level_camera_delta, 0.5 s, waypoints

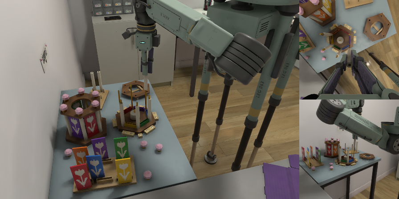R -17 400 744, -3 100 -2, 27 3 96, 10. Base. Camera 617, 0 59 81, 100 1 0

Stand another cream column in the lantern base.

R497552498503500497490 B500500500
